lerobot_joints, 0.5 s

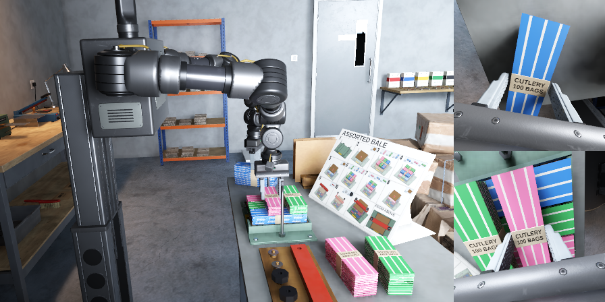R joints 86 -1 -119 85 -60 -1 85, 486 -24 95, 0 1 -100, -100 -2 0, 50. L joints 88 43 -123 102 -56 -8 -55, 471 337 92, 0 -1 -100, -38 -93 1, 67. Torso joints 910. Base. Camera 308 -1191 583, 2 96 -27, 100 -4 -3
{"right_j1.pos": 86.1, "right_j2.pos": -0.9, "right_j3.pos": -119.2, "right_j4.pos": 84.7, "right_j5.pos": -60.2, "right_j6.pos": -1.3, "right_j7.pos": 85.3, "right_grip.pos": 45, "left_j1.pos": 88.3, "left_j2.pos": 43.0, "left_j3.pos": -123.5, "left_j4.pos": 102.1, "left_j5.pos": -55.8, "left_j6.pos": -7.9, "left_j7.pos": -55.2, "left_grip.pos": 61, "t1.pos": 910.1, "forward.pos": 0.0, "left.pos": 0.0, "turn_left.pos": 0.0}

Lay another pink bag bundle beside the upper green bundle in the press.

{"right_j1.pos": 86.1, "right_j2.pos": -0.9, "right_j3.pos": -119.2, "right_j4.pos": 84.7, "right_j5.pos": -60.2, "right_j6.pos": -1.3, "right_j7.pos": 85.4, "right_grip.pos": 58, "left_j1.pos": 88.3, "left_j2.pos": 43.0, "left_j3.pos": -123.5, "left_j4.pos": 102.0, "left_j5.pos": -55.7, "left_j6.pos": -7.9, "left_j7.pos": -55.3, "left_grip.pos": 61, "t1.pos": 910.1, "forward.pos": -0.1, "left.pos": 0.0, "turn_left.pos": 0.0}
